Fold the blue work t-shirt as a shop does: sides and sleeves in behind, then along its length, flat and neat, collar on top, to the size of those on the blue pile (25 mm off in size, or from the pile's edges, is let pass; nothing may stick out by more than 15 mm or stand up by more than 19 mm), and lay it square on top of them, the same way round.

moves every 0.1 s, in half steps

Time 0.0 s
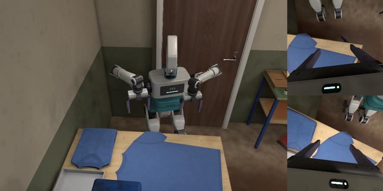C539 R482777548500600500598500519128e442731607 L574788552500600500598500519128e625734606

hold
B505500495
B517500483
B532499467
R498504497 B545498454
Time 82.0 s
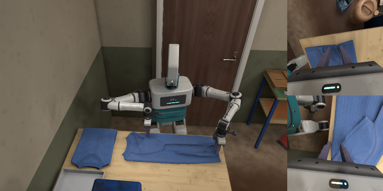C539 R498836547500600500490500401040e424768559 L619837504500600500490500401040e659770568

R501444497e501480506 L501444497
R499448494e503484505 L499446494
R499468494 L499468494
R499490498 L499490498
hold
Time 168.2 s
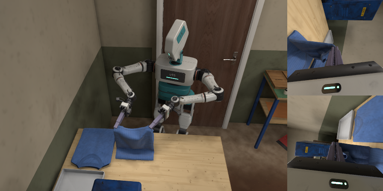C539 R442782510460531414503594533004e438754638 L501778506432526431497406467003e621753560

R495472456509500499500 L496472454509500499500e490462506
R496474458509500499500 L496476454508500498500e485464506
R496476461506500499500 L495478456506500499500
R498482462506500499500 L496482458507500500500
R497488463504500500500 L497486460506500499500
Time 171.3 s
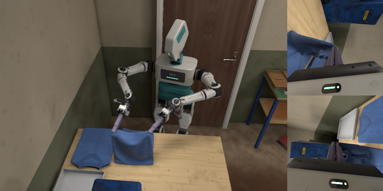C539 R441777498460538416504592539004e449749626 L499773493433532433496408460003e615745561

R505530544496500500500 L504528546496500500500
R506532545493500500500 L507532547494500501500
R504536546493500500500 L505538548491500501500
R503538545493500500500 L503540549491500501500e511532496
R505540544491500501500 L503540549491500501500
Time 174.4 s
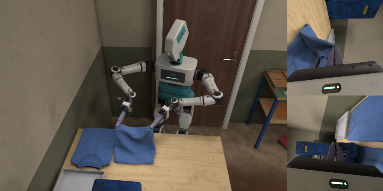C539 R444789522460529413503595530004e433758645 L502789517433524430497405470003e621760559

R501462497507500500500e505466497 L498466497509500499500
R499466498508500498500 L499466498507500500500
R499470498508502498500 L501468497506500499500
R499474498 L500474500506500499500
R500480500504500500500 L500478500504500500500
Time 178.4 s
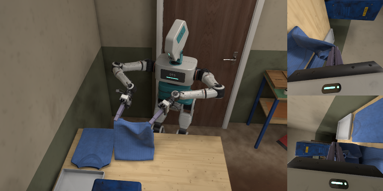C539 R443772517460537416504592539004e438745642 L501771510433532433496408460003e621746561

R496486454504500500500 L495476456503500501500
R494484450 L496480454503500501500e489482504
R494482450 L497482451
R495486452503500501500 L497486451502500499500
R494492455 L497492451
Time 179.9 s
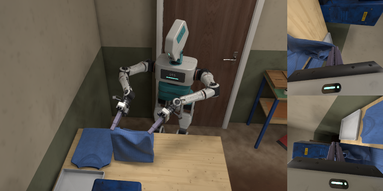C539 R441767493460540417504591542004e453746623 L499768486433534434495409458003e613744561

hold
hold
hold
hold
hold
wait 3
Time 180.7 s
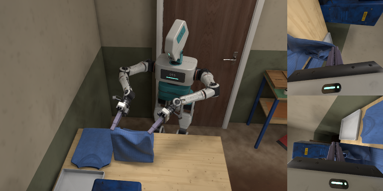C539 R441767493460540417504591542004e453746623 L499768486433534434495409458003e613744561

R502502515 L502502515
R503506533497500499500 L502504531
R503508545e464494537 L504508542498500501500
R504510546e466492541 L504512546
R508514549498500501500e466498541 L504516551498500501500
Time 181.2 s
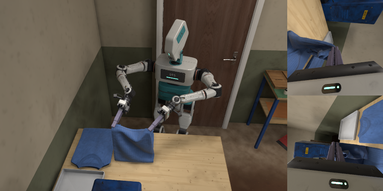C539 R442769502460539417504591540004e446745630 L499769494433533434496409459003e617745561

R508520553 L504518554496500500500
R506524554496500500500 L503522556496500500500
R508528553493500500500 L502528555494500501500e510518497
R508534553493500500500 L500536556493500500500
R508540553493500500500 L502542555493500500500
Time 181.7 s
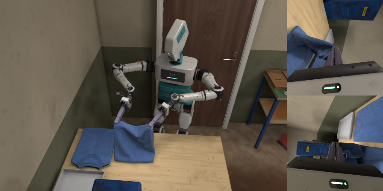C539 R444776517460533415503594535004e437749641 L500776509433529432496407464003e620751560

R509544550494500501500 L503542552491500501500
R508544549494500501500 L502544550491500501500
R507544547491500501500 L501546548491500501500
R506544545491500501500 L502546547491500501500
R505544541491500501500 L502544543491500501500
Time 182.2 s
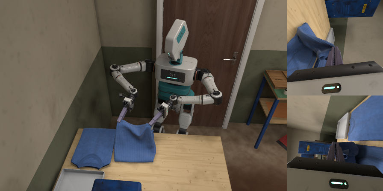C539 R446788530460526412503596528004e431758651 L501789523433522430497404472003e620761559

R505544536491500501500e490526522 L503542540491500501500e488530503
R503542533491500501500e492524518 L502540536492500502500
R504538530494500501500e493524516 L500538532494500501500
R502534527494500501500 L502534527493500500500
R501528521494500501500 L502526522
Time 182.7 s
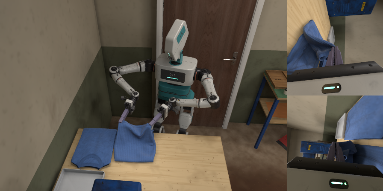C539 R447798539460519410502598520004e429765656 L502799533432516428498402480003e617770559

R500518512 L501516513497500499500
hold
L500502500
R502498499
hold
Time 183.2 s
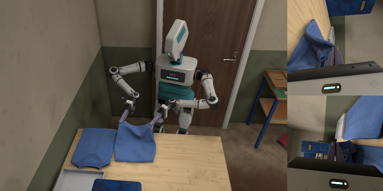C539 R447801541460518410501598519004e429767657 L502801535432515428498402481003e616772559

hold
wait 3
R500500504 L504498502
R502500511497500499500 L508498505498500501500
R503500517 L511498507
R503498517 L512500509
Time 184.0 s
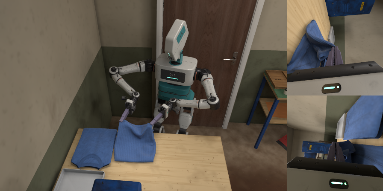C539 R448800543460517410502598518004e428767658 L503801536432515428498402481003e617772559

R501498518 L512500509
R503498517498500501500 L512500509497500499500
R503500517 L511498507
R503500512 L509498504
R500500507
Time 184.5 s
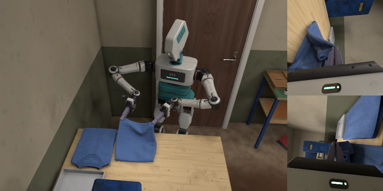C539 R449800547460516410501598517004e427767661 L506801538432514428498402483003e619772559

L501500502
hold
hold
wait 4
R500508504497500499500 L498508508498500501500
R499516510496500500500 L498516517496500500500
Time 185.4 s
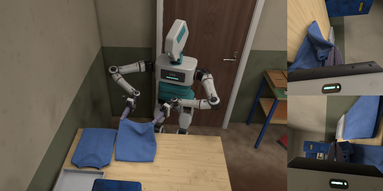C539 R448802548460516410501599516004e427768662 L506802539432513428498401483003e619773559

R496524514496500500500 L497524523494500501500
R497528515494500501500e499512505 L499526526494500501500e483522503
R497532518494500501500 L498530529494500501500e483524503
R497536518493500500500 L498534532494500501500e480530505
R495538519493500500500 L498538529493500500500
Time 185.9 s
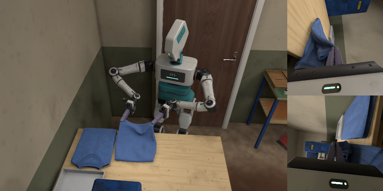C539 R448810553460510409501599511004e427772664 L506810547432508427499401489003e614780560

R496540521494500501500 L498540532493500500500
R497542523494500501500 L500542532494500501500
R499544522494500501500 L499542531494500501500
R501544521494500501500 L500544528496500500500e479532512
R501542521494502501500 L502544527496500500500
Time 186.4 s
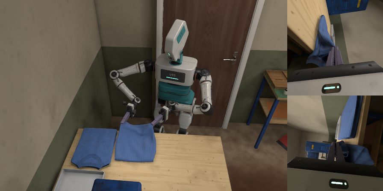C539 R447822559460504409500600505004e428779665 L506822555432504427500400495003e609790563

R501542518495502499500e507522491 L501542525496500500500
R502542515496500500500e507518489 L502540522495500499500
R503540512496500500500 L502538520496500500500
R504538511496500500500 L504534514496500500500
R502532508 L503530512
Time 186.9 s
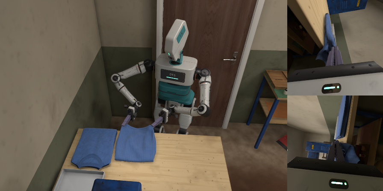C539 R448833562459500409500600501004e430786663 L506832560432501427500400499003e605799567

R501526506497500499500 L502524511497500499500
R502516503 L501512506
hold
L500500500
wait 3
R500498500500500500510
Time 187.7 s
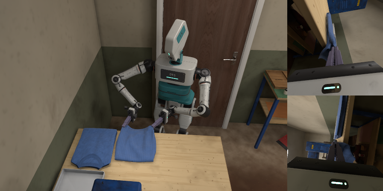C539 R448836563459500409500600500004e431788662 L506835561432500427500400500003e605801569

R500496500500500500520
R500494500
R500494500
R500496500
hold
hold
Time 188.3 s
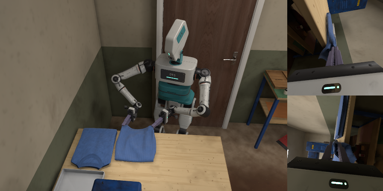C539 R448834563459500409500600500024e431787662 L506835561432500427500400500003e605801569

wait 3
R504502500
R510504497
R511502496
R512500497
R513500499
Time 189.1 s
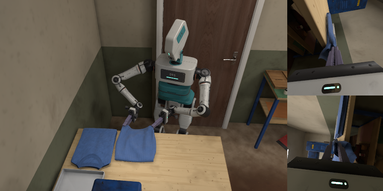C539 R450835562459500409500600500024e432789661 L506835561432500427500400500003e605801569

R512502497
hold
hold
hold
hold
R507498500500500500506
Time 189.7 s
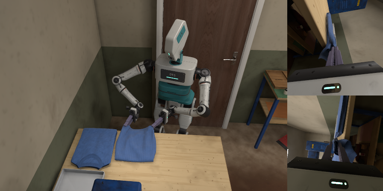C539 R452835562459500409500600500024e432789660 L506835561432500427500400500003e605801569

R515498498500500500508
R519498496
R520498495e506502483
R519498496
R517498497
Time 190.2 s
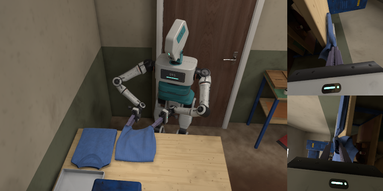C539 R457834561459500409500600500032e433790657 L506835561432500427500400500003e605801569

hold
R504502500
hold
R500500500
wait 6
R500502500500500500484
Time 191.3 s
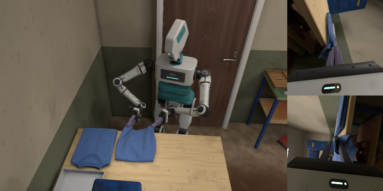C539 R458834561459500409500600500032e434791656 L506835561432500427500400500003e605801569

R500506500500500500468
R500506500
R500504500
hold
hold
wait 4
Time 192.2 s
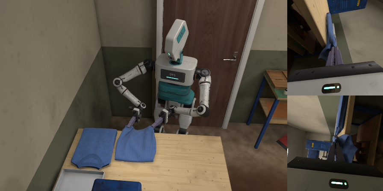C539 R458835561459500409500600500004e434791656 L506835561432500427500400500003e605801569

R492488498507500500500 L500490496505500501500
R486478496513500499500 L499480491513500499500
R485470495516500500500 L498474489517500497500
R484468493518500499500 L497472488518500499500e512466481
R483468491520500498500 L497470483520500498500
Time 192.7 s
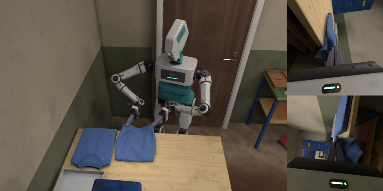C539 R455830560459511409501599512004e430784660 L506829559432510427499401488003e607796566

R484466493521500497500 L496468481520500498500
R488464491522500498500 L497466479522500498500
R490464487522500498500e490452506 L496464477522500498500
R492464482524500497500 L495464473524500497500
R493464476526500496500 L494462471527500498500
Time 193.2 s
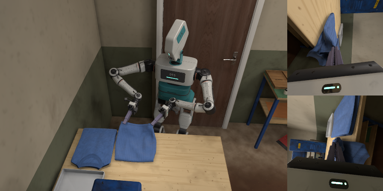C539 R451820557460531414503595532004e427772663 L505820553433526431497405468003e613785561

R495462473526500496500 L495460468527500498500
R495462473527500498500 L494462466526500496500e523446489
R494462474527500498500 L493462465526500496500e520444491
R493462472526500496500 L493462465524500497500e519448493
R492462470524500497500 L493464465524500497500e514454496
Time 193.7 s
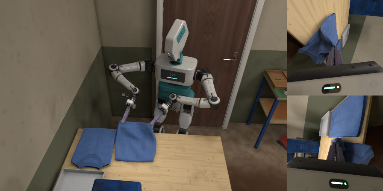C539 R449809549461552424505584554004e429759657 L503809543434544439494416446003e618771559

R492460470522500498500 L491464466522500498500e512458497
R489462469521502497500 L491464466522500498500
R489462469521502497500 L491464466521500497500
R491464468521500497500 L491466466521500497500
R491462468520500498500 L491466466520500498500
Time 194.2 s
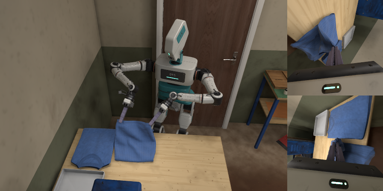C539 R447798540462567436507571570004e434749647 L501799534435557450493429430003e619760559

R490464471518500499500 L492468467518500499500
R493466472516500500500 L491470468518500499500
R493466472516500500500 L492470470516500500500
R491468473515500498500 L492472470513500499500
R492468475513500499500 L493474472513500499500
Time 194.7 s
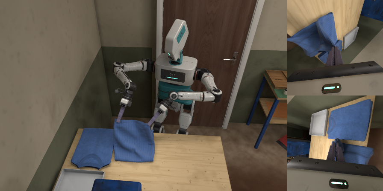C539 R445789532464577448508558581004e441743637 L498791525435565460492441419003e616755559

R493472476512500500500 L492474475513500499500
R494474478512500500500 L495478475512500500500
R494478482509500499500 L495482480511500498500
R498486489504500500500 L497490488
R498496497
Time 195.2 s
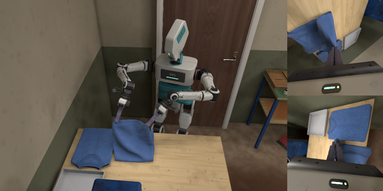C539 R443782527465582455508550586004e449740629 L497785519436569467491450414003e612753559

hold
hold
hold
hold
hold
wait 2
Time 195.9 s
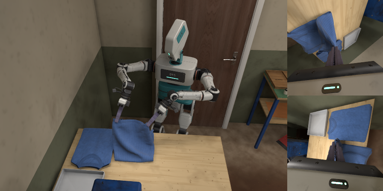C539 R443782527464582455508551586004e449740629 L497785519436569466491450414003e612753559

R500500500502500499500
hold
hold
hold
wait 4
R499504505e500494504 L494510513e499496498
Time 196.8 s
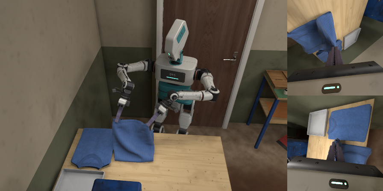C539 R443783527465582455508550586004e449740629 L497785519436569466491450414003e612753559

R500510512503500501500 L490520527e498496501
R500514516 L486528536
R500518519504500500500 L487534540
R500520519 L487544545
R501520521504502500500 L488546547
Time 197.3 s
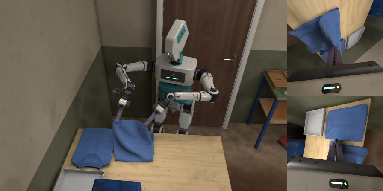C539 R443787531465583458509548587004e447740631 L493795530436569466491449414003e611754559

R502520522 L489548548498500501500
R503520521502500499500 L492548549496500500500
R502518520 L495548547496500500500
R504518519 L496550544496500500500
R506516518 L498548540496500500500
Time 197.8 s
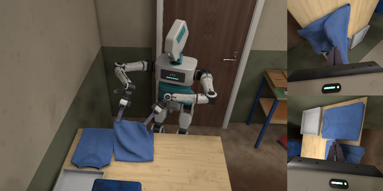C539 R444792537465584458509547588004e443742635 L491808543436567463492446416003e610760559

R505514516 L501544537496500500500
R504514514 L502538531496500500500
R502512511 L504532526496500500500e493512500
R501506506 L502518515e498504501
L500504504
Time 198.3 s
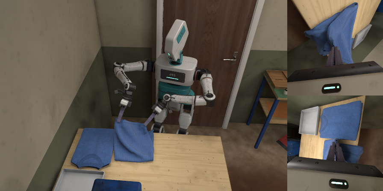C539 R445795540465584458509547588004e441743638 L492816549435565460492443418003e608765559

hold
hold
hold
hold
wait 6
R507502500 L503510505496500500500
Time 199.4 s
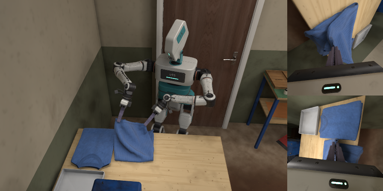C539 R445795540465584459509547588004e441743637 L492816549435565461492443418003e608765559

R515504498 L505520513491500501500
R521504497 L509526516487500501500
R524504497 L513526518487500501500
R531506498 L518526519485500502500
R534506499e512492488 L522524517485500502500
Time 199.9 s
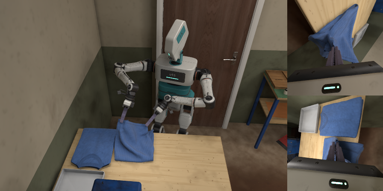C539 R451796539465584458509547588004e443743635 L495823554435560453492434426003e609771559

R536508498 L525520515482500501500
R537508497 L528518516480500502500
R538508498 L530514515480500502500
R538508498 L530510512482500501500
R534508499 L529508511484500500500
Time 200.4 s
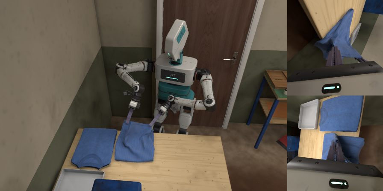C539 R461798538465584459509547588004e446742631 L503827558433550444493422438003e612778560

R527506498 L526506508487498501500
R516502500 L514502504
L505502501
hold
hold
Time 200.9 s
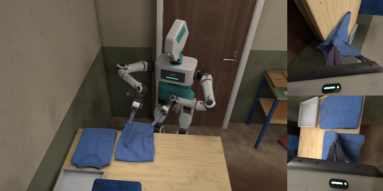C539 R465799538465584459509547588004e448742629 L506828559434546441494418443003e613780560

hold
hold
hold
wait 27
R499514510496500500500 L500500500496502500500
R497528523489500502500 L501502502494502501500e496496500
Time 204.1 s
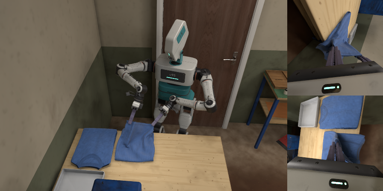C539 R465800539464583457509548587004e447743630 L506828559433545441494418444003e613780560

R494536529487500501500 L501504506494500501500e494504501
R495536531487500501500 L501504506493498500500e494512501
R496540533487500501500 L503506505491500501500
R493540532485500502500 L502506503491500501500
R489544532478500502500 L503506505489500502500
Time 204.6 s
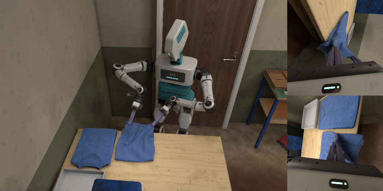C539 R463810547463576446508560579004e438749639 L507829560433541438495414450003e612782561

R489544532473500502500 L503506505487500501500
R489544532470500504500 L501508506485500502500
R487542529468500505500e477542539 L503508505485500502500e487514505
R485538525467500503500 L502506503485500502500e482512506
R484534524467500503500 L500508504482500501500
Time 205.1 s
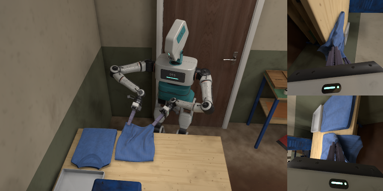C539 R460822556461556427506581559004e431760651 L507831561432531433496408462003e609786562

R479532519467500503500 L500508504482500501500
R477526516467500503500 L500506504482500501500
R479524515467500503500 L499506503482500501500
R479522512468500505500 L499506503483500503500
R483520510470500504500 L499504503483500503500
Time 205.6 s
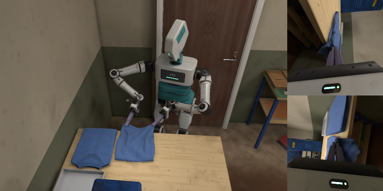C539 R454830561460531414503595532004e429774659 L507833562432518429498403478003e605792564

R486518508472500503500e505534504 L499506503482500501500
R490516506473500505500e507532496 L499506503482500501500
R494514506474500504500e509534492 L501506502483500503500
R496514505478500502500e509532492 L499506503485500502500
R496510505480500502500e509526492 L498504501488500500500e496518509
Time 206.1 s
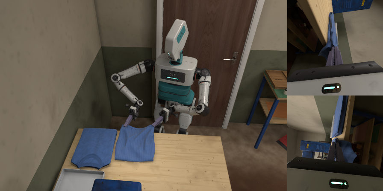C539 R451835563459508409501600508004e431783659 L507834563432505427500400494003e601796567

R497506502 L500502500493500500500
hold
R500500500500500500500
hold
L500500500
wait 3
R500498500498500501500
